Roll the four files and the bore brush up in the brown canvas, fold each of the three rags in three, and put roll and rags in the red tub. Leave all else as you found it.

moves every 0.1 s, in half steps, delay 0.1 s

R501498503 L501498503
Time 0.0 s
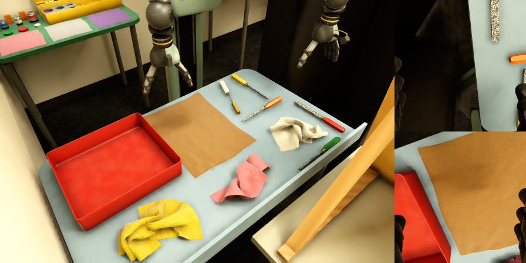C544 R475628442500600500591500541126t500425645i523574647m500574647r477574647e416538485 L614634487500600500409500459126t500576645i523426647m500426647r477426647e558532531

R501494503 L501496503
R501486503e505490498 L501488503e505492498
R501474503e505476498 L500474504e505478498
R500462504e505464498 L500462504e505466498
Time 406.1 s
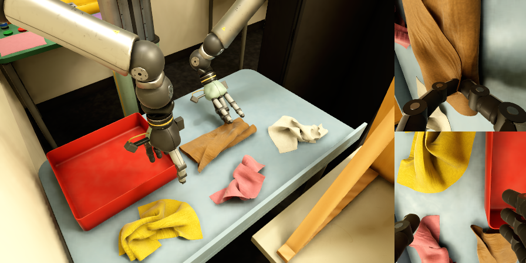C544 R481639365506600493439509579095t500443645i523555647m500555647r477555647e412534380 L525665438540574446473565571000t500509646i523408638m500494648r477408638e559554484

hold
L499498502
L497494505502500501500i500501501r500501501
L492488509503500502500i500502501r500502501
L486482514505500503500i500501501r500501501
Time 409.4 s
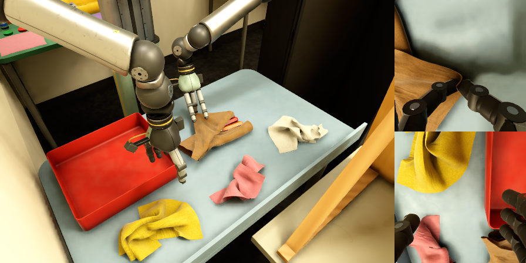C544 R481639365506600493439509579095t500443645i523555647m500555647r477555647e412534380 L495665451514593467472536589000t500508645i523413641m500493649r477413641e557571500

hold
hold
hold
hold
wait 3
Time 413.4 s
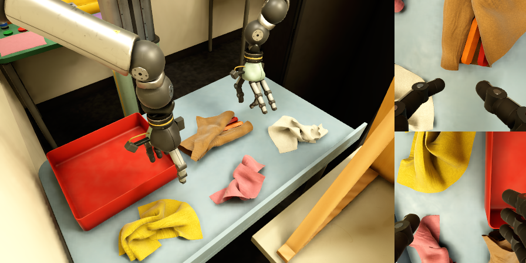C544 R481639365506600493439509579095t500443645i523555647m500555647r477555647e412534380 L543648442495597477442516580036t500528645i523397629m500474646r477397629e576557524

L532510488499496504500
L516504494
hold
L499498502
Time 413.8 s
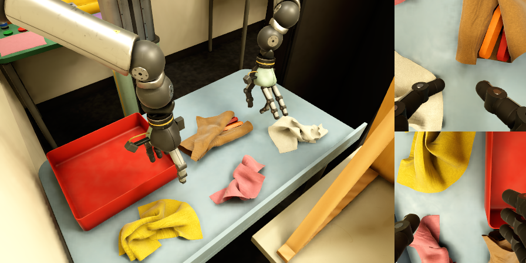C544 R481639365506600493439509579095t500443645i523555647m500555647r477555647e411534380 L551651438492597476438514578036t500528645i523397629m500474646r477397629e576557524

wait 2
Le490516501
L497498501e481532507
Le475540510
Le471540507
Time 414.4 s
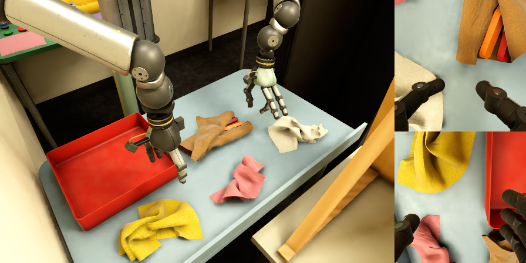C544 R481639365506600493439509579095t500443645i523555647m500555647r477555647e411534380 L551651438492597476438514578036t500528645i523397629m500474646r477397629e574560525

Le468540508
Le467540507
Le466540504
Le463540502
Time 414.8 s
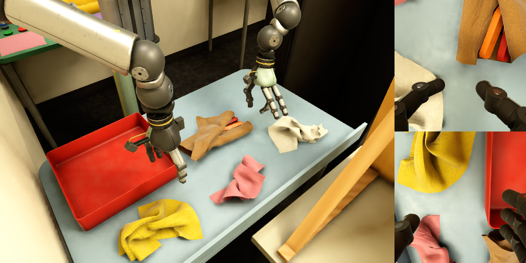C544 R481639365506600493439509579095t500443645i523555647m500555647r477555647e412534380 L551651438492597476438514578036t500528645i523397629m500474646r477397629e568569528

Le461538501
Le468532498
hold
L499500502
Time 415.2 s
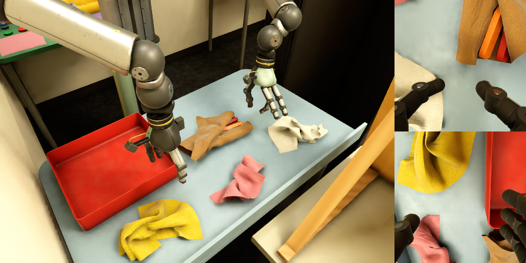C544 R481639365506600493439509579095t500443645i523555647m500555647r477555647e412534380 L551651438492597476438514578036t500528645i523397629m500474646r477397629e560577529

hold
hold
hold
L499500504497502498500t500497500m500502500
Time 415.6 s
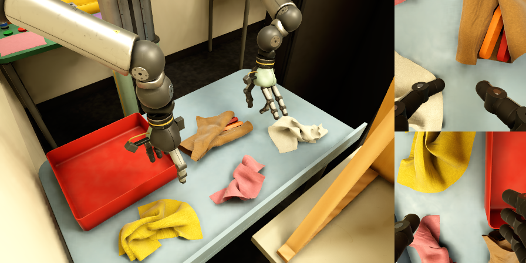C544 R481639365506600493439509579095t500443645i523555647m500555647r477555647e411534380 L551651438492597476438514577036t500528645i523397629m500474646r477397629e560577529

L499504504491506496500t500499500m500501500
L499512504484508495500t500495499i500502502m500507499r500502502
L499516504479512491500t500499500i500500501m500500501r500500501
L500520507476514489500t500497500m500502500
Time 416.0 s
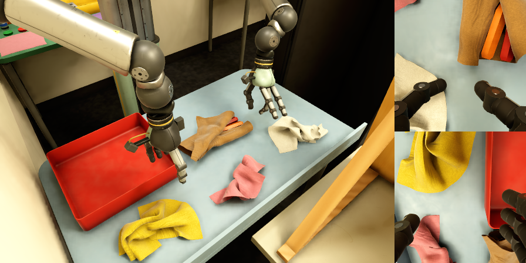C544 R481639365506600493439509579095t500443645i523555647m500555647r477555647e411534380 L551653438494595469443522579030t500525644i523398629m500478646r477398629e560578534

L498520506474514485500t500495499i500502501m500507498r500502501
L499522504475512483500t500500501i500501500m500501500r500501500
L499522504479512481500t500498500i500499499m500504500
L497520501480510480500t500501501i500498498m500497502r500498498
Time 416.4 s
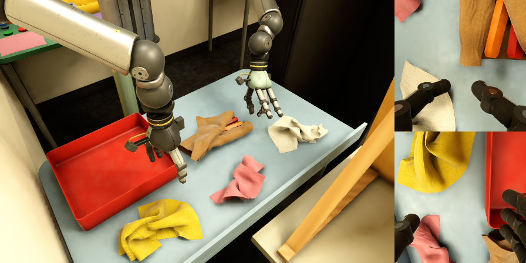C544 R481639365506600493439509579095t500443645i523555647m500555647r477555647e411534380 L552658439500589453454541579024t500523645i523402633m500481646r477402633e558578547

L495522497483510479500m500498501r500498498
L493524496484510477500i500496496
L491522492486508478500i500496496r500498498
L489516491489506481500
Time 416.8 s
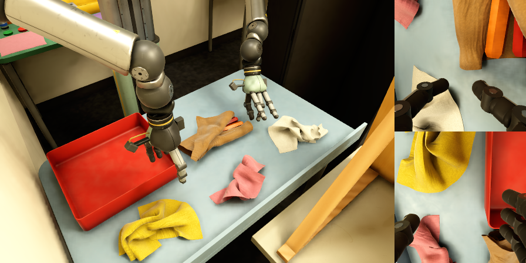C544 R481639365506600493439509579095t500443645i523555647m500555647r477555647e412534380 L551662438508583444466555576027t500523645i523402633m500479647r477403634e556578552

L489512488492504487500
L487506487496502492500
L487502484
L485500483i500496496
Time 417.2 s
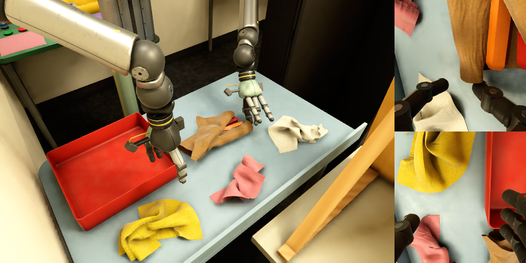C544 R481639365506600493439509579095t500443645i523555647m500555647r477555647e412534380 L549665435514578439475563574027t500523645i523402634m500479647r477405635e553581552

L485498483
L489498488r500495496
L491498492
hold
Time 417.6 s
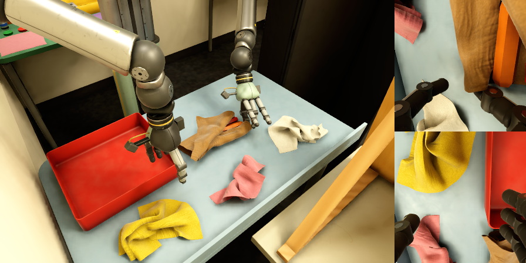C544 R481639365506600493439509579095t500443645i523555647m500555647r477555647e412534380 L546665431514578439475563574027t500523645i523403634m500479647r477403634e551583549

Li500496497r500496496
Lr500497497
Lr500497497
Li500496496
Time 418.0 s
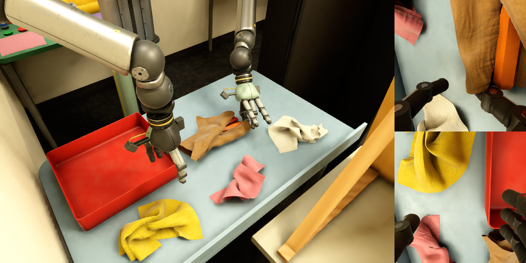C544 R481639365506600493439509579095t500443645i523555647m500555647r477555647e412534380 L546665431514578439475563574027t500523645i523401632m500479647r477401632e551583548

hold
Li500496497
Li500497498
Li500497497
hold
Li500498498r500496496
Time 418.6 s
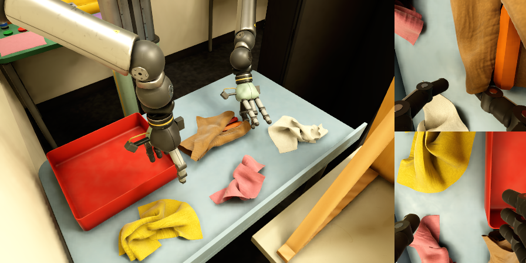C544 R481639365506600493439509579095t500443645i523555647m500555647r477555647e412534380 L546665431514578439475563574027t500523645i523398630m500479647r477401632e551583548

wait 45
Lt500498500i500499499m500502500r500497497
Lt500494500m500506500
hold
Lt500494500i500498498m500506500
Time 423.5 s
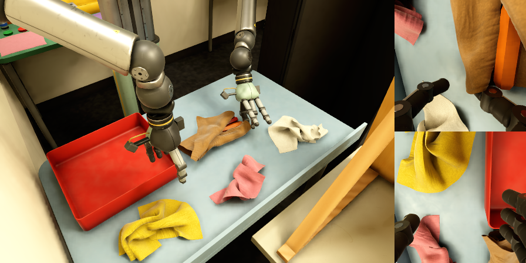C544 R481639365506600493439509579095t500443645i523555647m500555647r477555647e412534380 L546665431514578439475563574024t500522645i523399631m500481647r477401632e551583548

Lt500494500m500506500
Lt500494500m500506500
Lt500494500m500506500
Lt500494500m500506500
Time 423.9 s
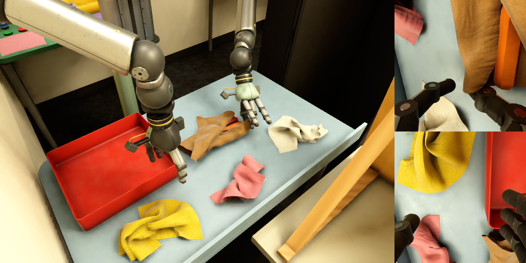C544 R481639365506600493439509579095t500443645i523555647m500555647r477555647e412534380 L546665431514578439475563574010t500515645i523400632m500488647r477401633e551583548

Lt500494500m500506500
Lt500494500m500506500
Lt500494499m500507499
Lt500493499m500508499
